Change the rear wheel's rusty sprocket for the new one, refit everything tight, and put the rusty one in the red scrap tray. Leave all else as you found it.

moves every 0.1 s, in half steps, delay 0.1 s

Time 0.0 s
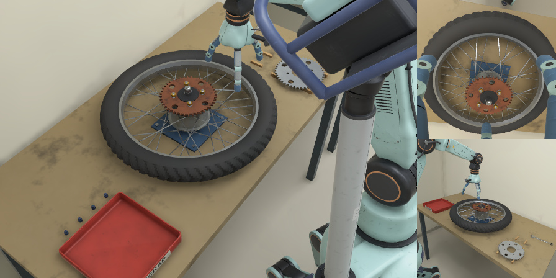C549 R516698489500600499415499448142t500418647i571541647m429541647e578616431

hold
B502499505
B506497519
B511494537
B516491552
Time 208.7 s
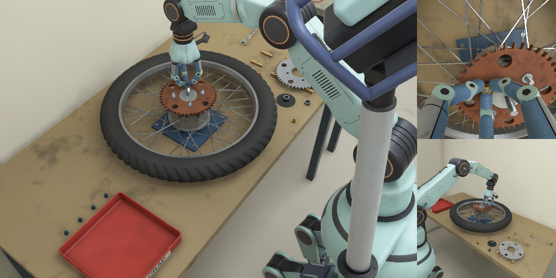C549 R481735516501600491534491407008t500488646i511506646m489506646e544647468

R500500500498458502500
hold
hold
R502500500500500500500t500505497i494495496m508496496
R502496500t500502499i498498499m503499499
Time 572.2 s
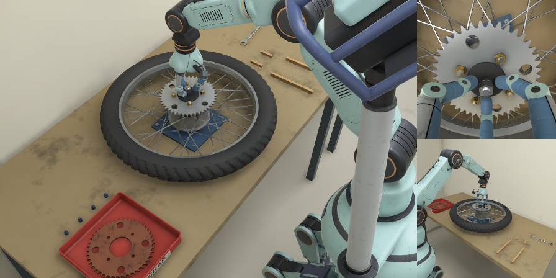C549 R482732505500600500402500482029t500477647i519511646m480512647e548636458

R500500500500384500500
R500500500500384500500
R500500500500386498500
R500500500500384498500
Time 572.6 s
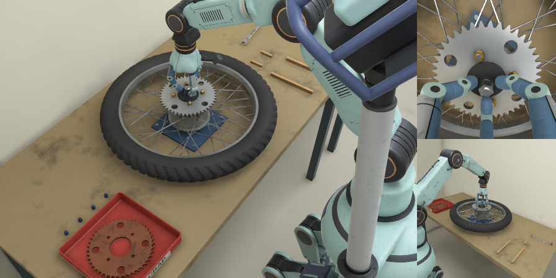C549 R482732505500600500451500413029t500477647i519511646m480512647e548636458

R500500500500392500500
R500500500500434500500
hold
hold
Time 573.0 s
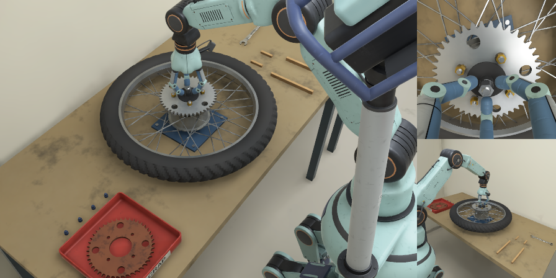C549 R482732504500600500511500401029t500477647i519511646m480512647e548636458

R500500500500500500500
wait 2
Rt500505500i496498500m505497500
hold
Rt500505500i496498500m505497500
Rt500505500i496497500m505497500
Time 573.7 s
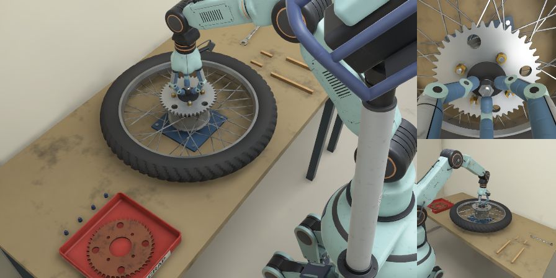C549 R482732504500600500512500401023t500481647i517510647m483510647e548636458

Rt500505500i496497500m505497500
Rt500500499i496497500m505497499
Rt500505498i496497498m506496497
Rt500513493i486492491m516491490
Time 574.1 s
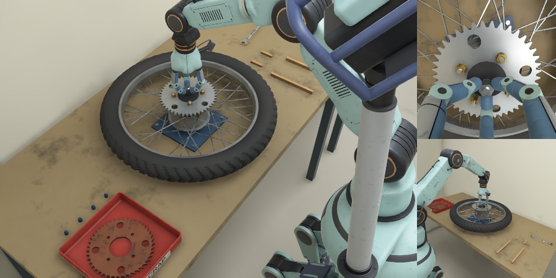C549 R482732504500600500512500401016t500483647i514508647m487508648e548636458

Rt500521489i477487484m524486483
Rt500523487i475486482m527484480
R500498500500508500500t500519490i478488485m523486483
R500498500500548500500t500515492i482490489m519488487
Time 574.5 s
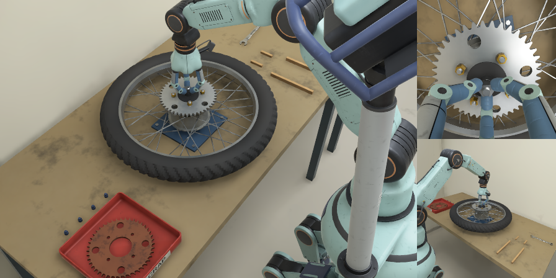C549 R482732505500600500511500401013t500485646i513507646m488507647e548636458

R502500500500590500500
R502500500500610502500t500516492i481489488m520487487
R502498500500612502500t500518490i479488486m522486484
R502498498500612500500t500520489i476487484m525485482
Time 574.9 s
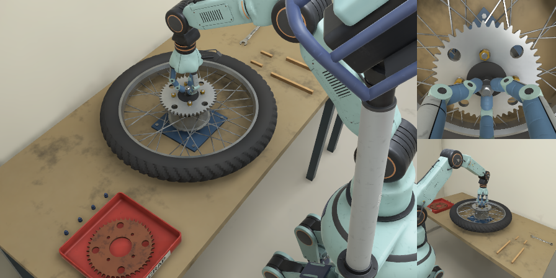C549 R482732505500600500447500415013t500485646i513507646m488507647e548636458

R500500498500612500500t500521488i475486482m526484480
R502498498500614500500
R502498498500612502500
R500500498500612502500
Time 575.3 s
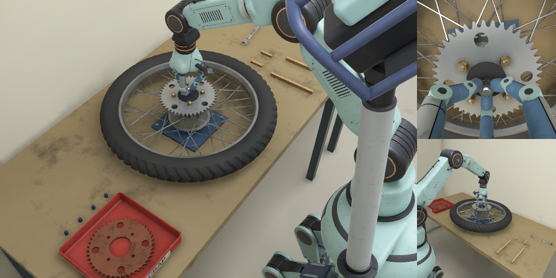C549 R482732505500600500401500484013t500485646i512507646m488507647e548636458

R502498498500612500500
R500498498498614500500
R500498498500614502500
R500498498500614502500
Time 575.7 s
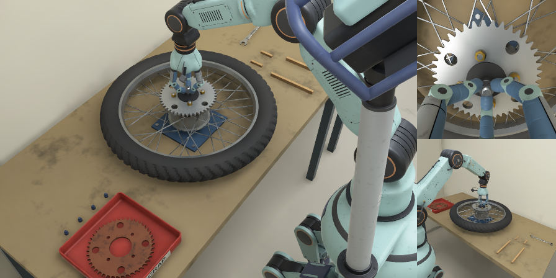C549 R482732505500600500423500564013t500486646i512508646m488507647e548636459

R500498498500614502500
R500498498500614502500
R500498498500612502500
R500498498500612502500
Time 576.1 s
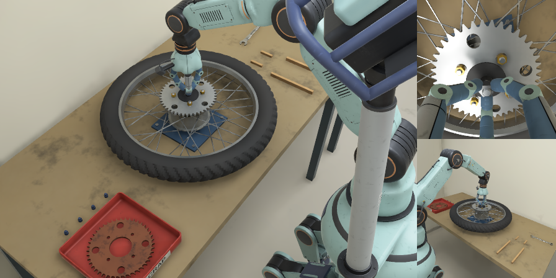C549 R482732505500600500499500600013t500486646i512508646m488508647e548636458

R500498498500612500500
R500498498500612500500
R500498498500614502500
R500498500500612502500t500520489m524481481
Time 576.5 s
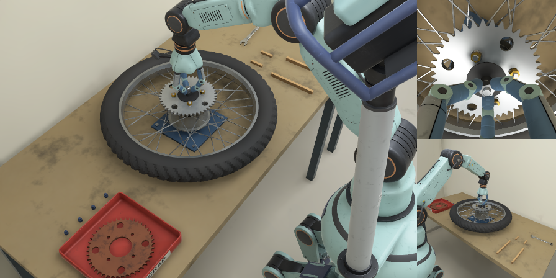C549 R482732504500600500574500567013t500486646i514506646m490509646e548636458

R500498500500606502500
R498498502500566500500i471491482m520479482
Ri469494482m517477483
R501498504502504500500
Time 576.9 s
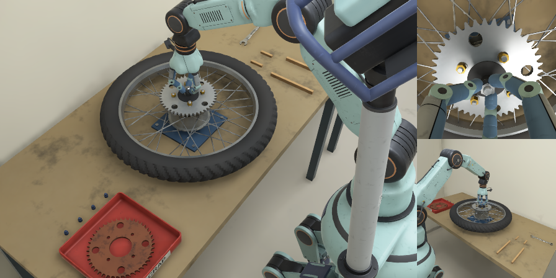C549 R482732504500600499599500512014t500486646i517502646m494511645e548636458

Ri467495481m516475483
hold
Rt501516492i474493486m515482487
Rt500506498i491499497m505493497
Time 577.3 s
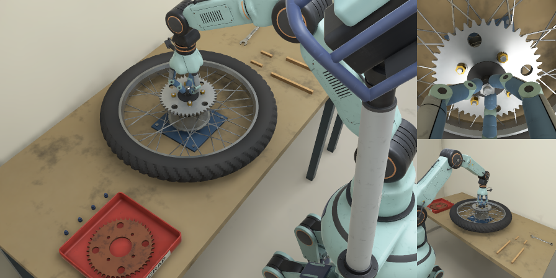C549 R482732504500600500599500512014t500485646i517503646m493511646e548635458

Rt500499500i501500500m499501500
Rt500497500i503501500m498502500
Rt500495499i504502499m496502499
R500500502t500494499i504506500m490501499
Rt500494500i501506501m489500500
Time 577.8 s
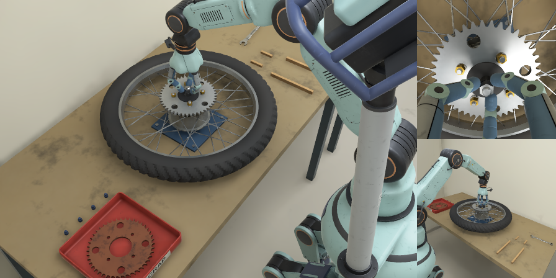C549 R482732505500600500599500512022t500481646i520504646m490514646e548636458

Rt500498501i499505501m492499501
Ri498503500m497498501
Rt500501500
Rm500499500
hold
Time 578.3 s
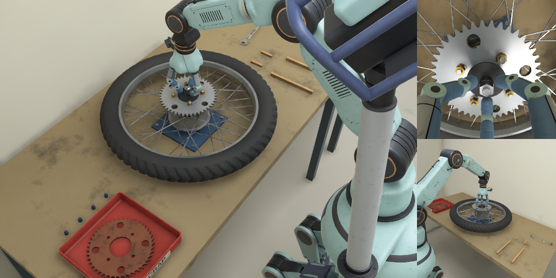C549 R482732504500600500599500512029t500477647i519511646m481512647e548636458

hold
R500484500t500488500i510506500m490506500
R500468500t500478500i520512500m480511500
R502448498t500480500i518511500
R507434495
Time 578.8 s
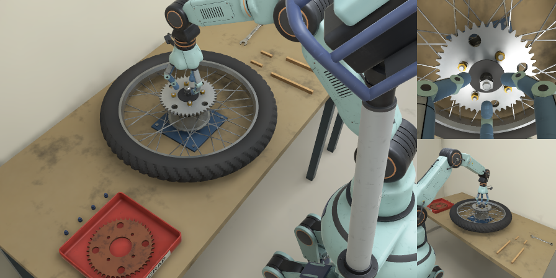C549 R482727504500600500599500512057t500462647i531518647m469518647e549635458

R522422483
R539420473
R553430461
R561446456
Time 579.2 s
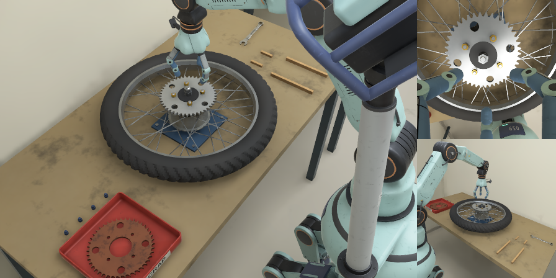C549 R489710500500600501599500512074t500455647i539522647m461523647e556627453

R559456458
R554462463
R544468468
R537474473
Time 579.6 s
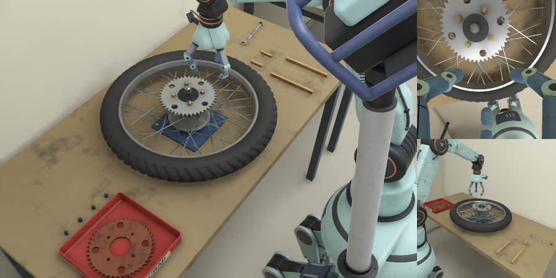C549 R501701491500600501599500512074t500455647i539522647m461523647e569617443

R528480480
R521484487
R511492492
hold
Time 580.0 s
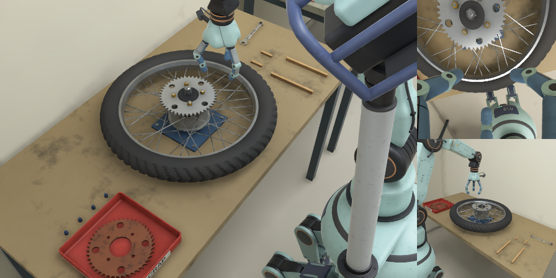C549 R507697487500600501599500512074t500455647i539522647m461523647e576613439

hold
hold
hold
hold
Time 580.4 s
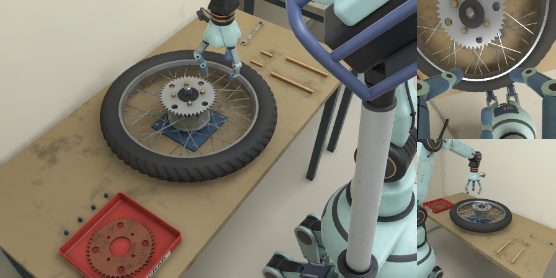C549 R507697487500600500599500512074t500455647i539522647m461523647e576613439

hold
hold
hold
hold
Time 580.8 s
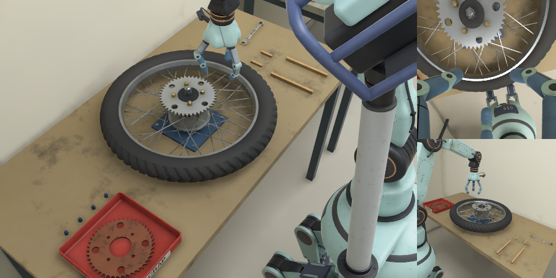C549 R507697487500600500599500512074t500455647i539522647m461523647e576613439

hold
hold
hold
hold
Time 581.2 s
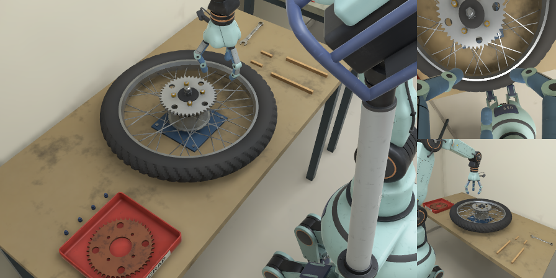C549 R507697487500600500599500512074t500455647i539522647m461523647e576613439

done
